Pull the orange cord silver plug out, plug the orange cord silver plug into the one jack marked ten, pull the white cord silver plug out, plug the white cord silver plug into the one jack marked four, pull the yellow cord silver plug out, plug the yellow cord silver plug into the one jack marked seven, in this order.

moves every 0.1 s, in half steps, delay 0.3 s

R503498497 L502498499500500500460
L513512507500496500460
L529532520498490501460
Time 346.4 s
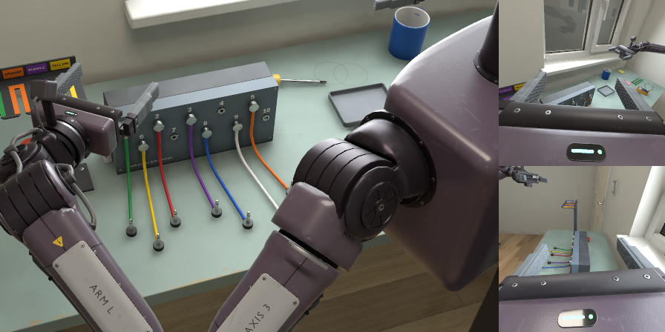C547 R562719570406507467467487593110e680700530 L464698474536507593593493464110e495719363

L544550532497486503500
L553560540494484502500
L558566540494482502460
L560568539496482501460
L559568538496480501460
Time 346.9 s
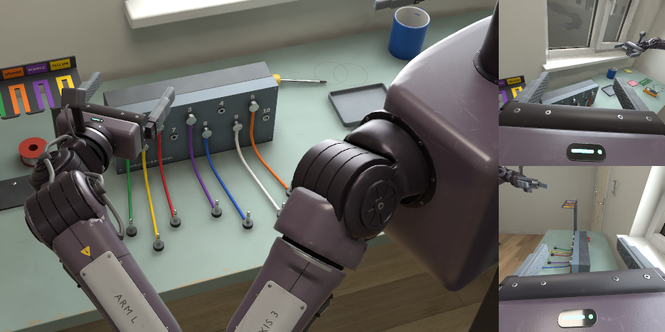C547 R562718570406507467467487593110e680700530 L471706480529509595596493472096e501725363

L559568538494480502471
L559568538495482504500
L557568536495482504500
L557570536494482502500
L559568538494482502500
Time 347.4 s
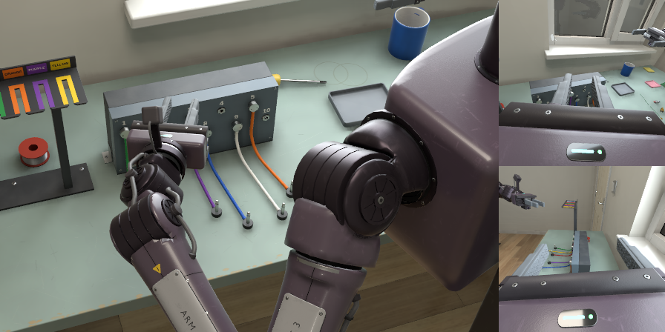C547 R562719570406507467467487593110e680700530 L487725492511515598599494490031e518734362

L559568538496480501500e587526528
L557568539496480501500e594524534
L551564538494484502500e583516536
L542550536496486501500e534510524
L536544535498486501500e445506498
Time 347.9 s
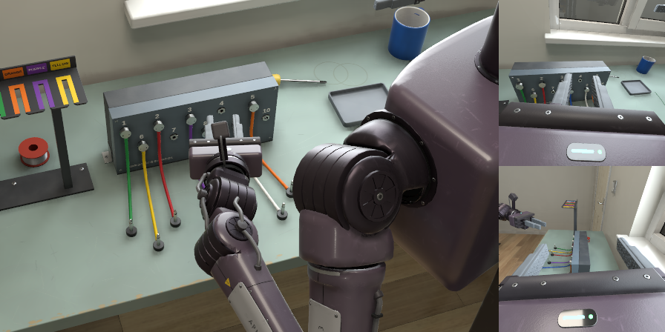C547 R562719570406507467467487593110e680700530 L503745503493519598600495508031e538741366

L534548536497486503500e376508502
L533554538496486501500e367514535
L533554540496484501500e397522567
L532550543494484502500e437528584
L528538541494488502500e468526582
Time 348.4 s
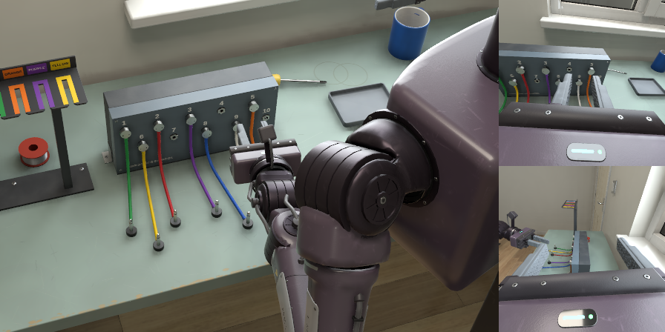C547 R562718570406507467467487593110e680700530 L515760515479523595598498522031e535744371

L518524532498492501500e489518560
L508512517500494500500e499510537
L503504503
hold
hold
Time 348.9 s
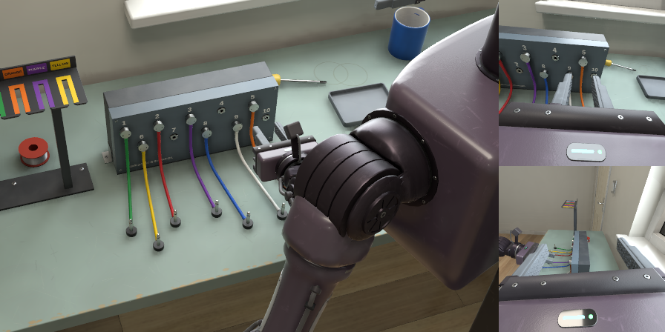C547 R562719570406507467467487593110e680700530 L522771526468525591594500533031e519750390

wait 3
L499498496
hold
hold
L489508527e482504535
L480518558500498500500e464506570
L476516566e466502573
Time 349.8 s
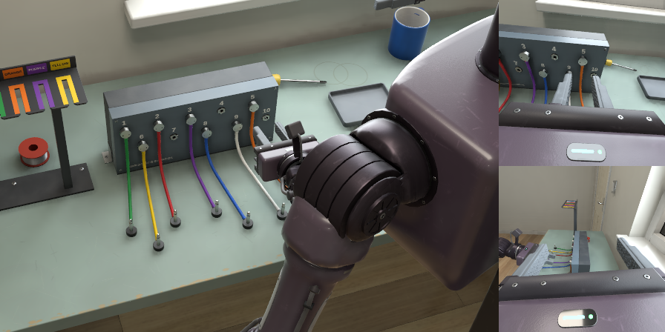C547 R562719570406507467467487593110e680700530 L522771526467526591594500534031e519750391

L478508556e483500555
L486502534
L493498516
L496498508
L497498505
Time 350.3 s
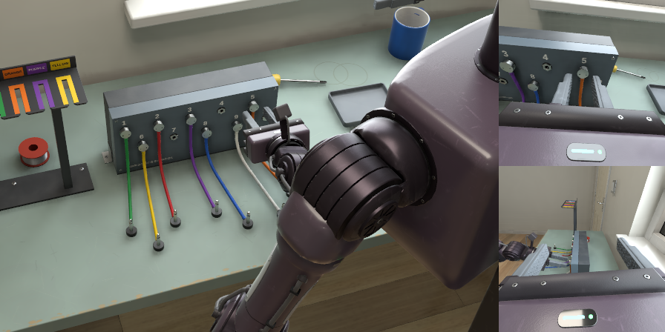C547 R562719571406507467467487593110e680700530 L517774541466526591594500535031e514751405

hold
hold
L500498497500500500469
hold
hold
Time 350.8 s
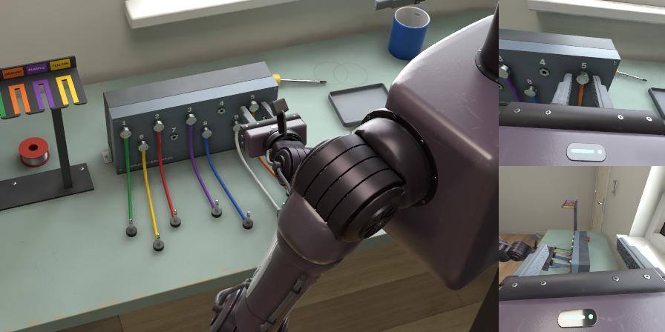C547 R562719570406507467467487593110e680700530 L516774543467526591594500535031e514751408

hold
hold
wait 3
L503498487
L505498478
L509498467
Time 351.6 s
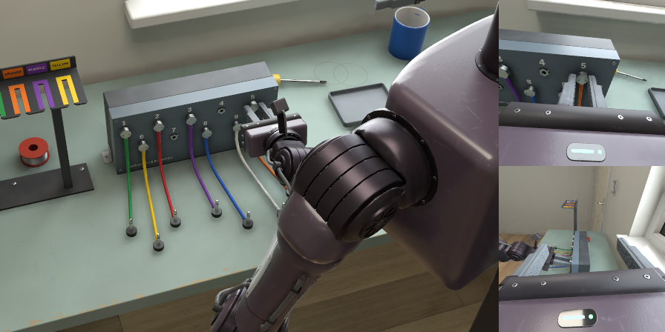C547 R562719570406507467467487593110e680700530 L516774543467526591594500535018e514751408

L513498459
L516498453
L516502456
L523520474
L531538493
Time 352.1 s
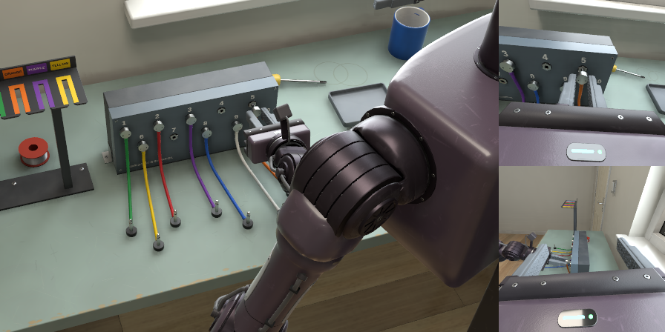C547 R562719570406507467467487593110e680700530 L518774538467526591594500534018e513751405

L533544506
L530542512
L518528509
L507512505
L500504500
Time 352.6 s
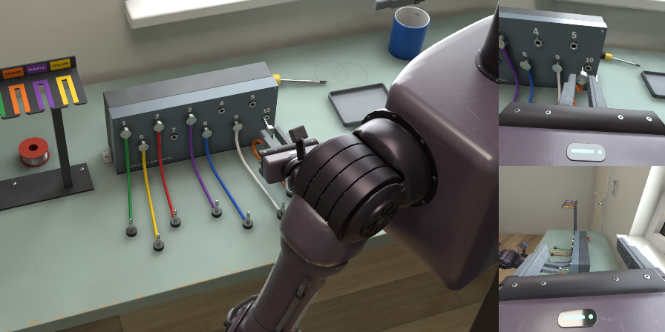C547 R562719570406507467467487593110e680700530 L525782534466526591594500535018e517752403

hold
hold
hold
hold
L498498504
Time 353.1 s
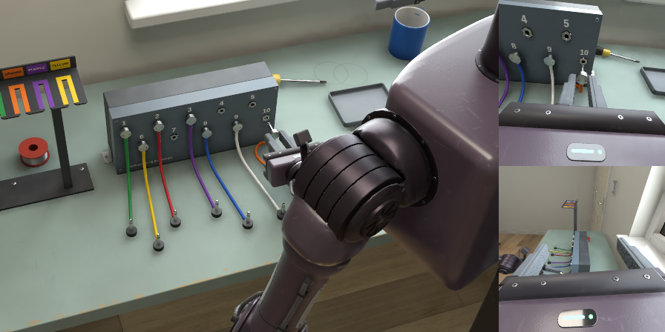C547 R562719570406507467467487593110e680700530 L527785536467526591594500535018e520753405

L496498511
L494498512
L494500512
L493498513
L493498516
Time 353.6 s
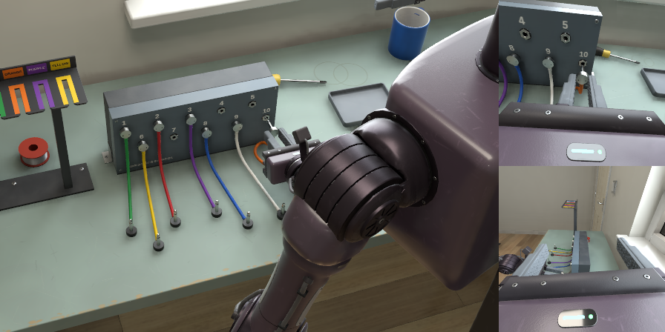C547 R562719570406507467467487593110e680700530 L526785538467526591594500535018e520753407

L490500523e491498528
L489500527e480496536
L485498533
L487498531
L489498527
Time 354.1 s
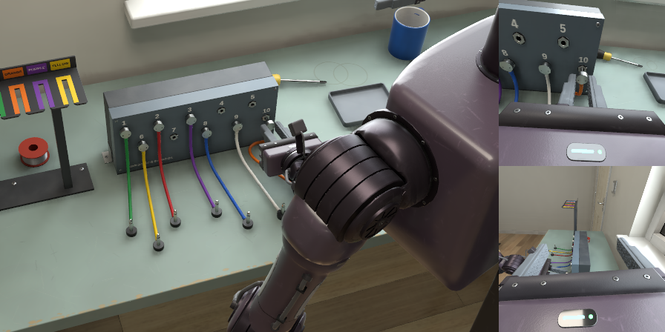C547 R562718570406507467467487593110e680700530 L525785543466526591594500535018e519753411

hold
hold
L497498503
L501498494500500500513
L502498493
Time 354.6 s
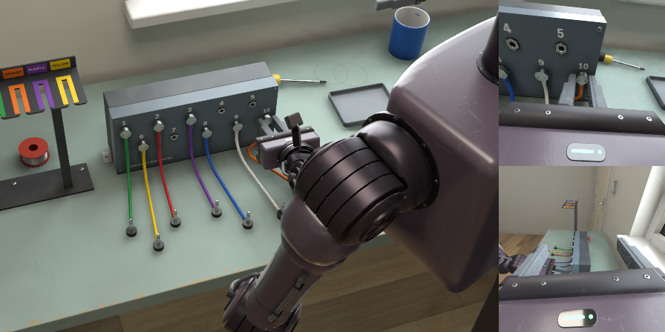C547 R562718570406507467467487593110e680700530 L523785546466526590594500535018e518753415

hold
R501496492
hold
hold
hold
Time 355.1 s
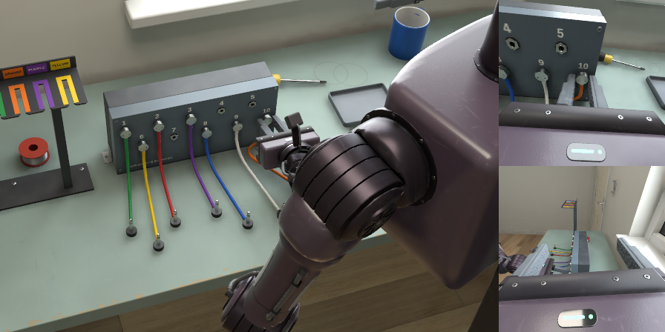C547 R562719570406507467467487593110e680700530 L524785546467527590594500535032e518753414

hold
L503498482
L503498462
L484498441
L460498435
L443498461
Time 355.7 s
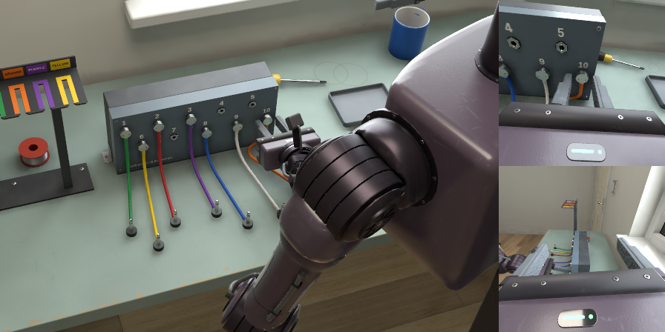C547 R562719570406507467467487593110e680700530 L524785544466527590594500535031e517753413

L438500496
L456498512
L483500511
hold
L500498497
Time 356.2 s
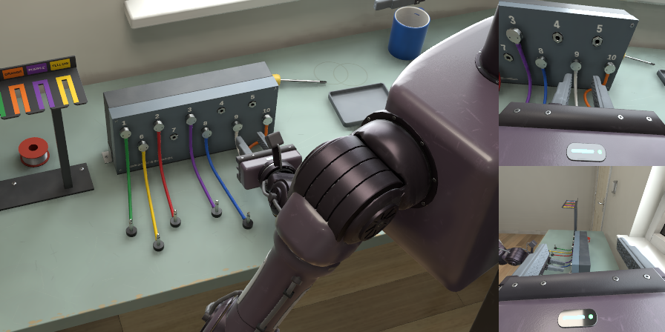C547 R562719570406507467467487593110e680700530 L511785534466526590594500535031e508749403

hold
hold
L495500509
L492498519
L492498519
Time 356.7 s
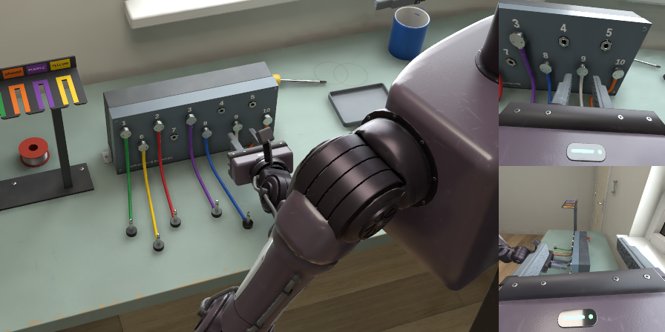C547 R562719570406507467467487593110e680700530 L511785535467526590594500535031e508749404

L493498513
L495498507
hold
hold
L500498497503500500469
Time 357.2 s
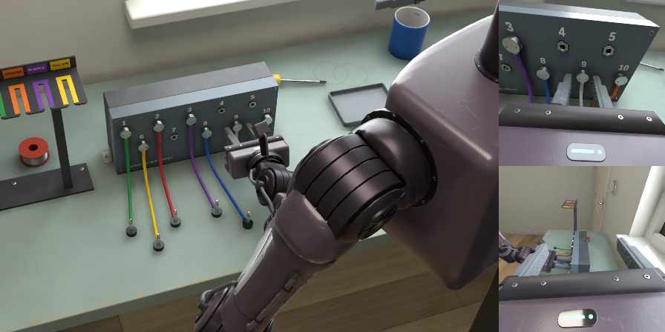C547 R562719570406507467467487593110e680700530 L509785540466526590594500535031e508749407

hold
L500500497500500500500
hold
hold
hold
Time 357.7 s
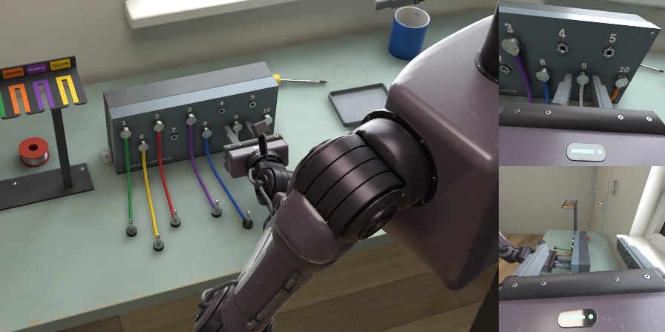C547 R562719570406507467467487593110e680700530 L509785540467526591594500535020e508749407

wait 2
L503498487
L506498479
L511498468500500500500
L515498457
L516498453
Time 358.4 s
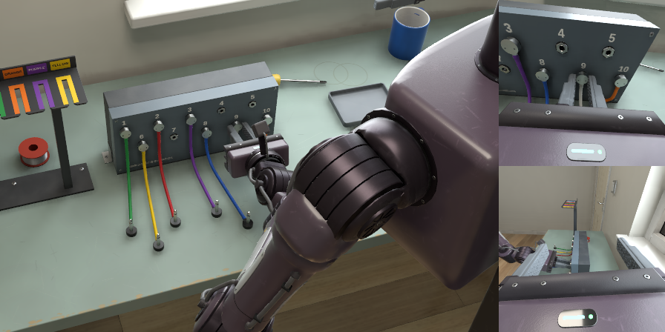C547 R562719571406507467467487593110e680700530 L509785540467526591594500535018e508749407

L513496456
L496480467
L483464475
L472454484
L470454491
